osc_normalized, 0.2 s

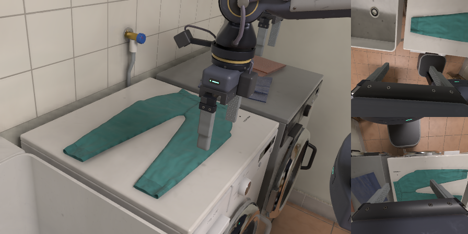R 445 44 280, 0 0 -100, 0 100 0, 110. L 395 451 229, 0 0 -100, 0 -100 0, 110. Base. Camera 223 948 525, 41 -78 -48, -86 -51 10

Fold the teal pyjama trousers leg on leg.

[-0.002, -0.003, 0.002, 0.000, 0.000, 0.000, -1.00, -0.002, -0.003, 0.002, 0.000, 0.000, 0.000, -1.00, 0.061, 0.154, 0.000]
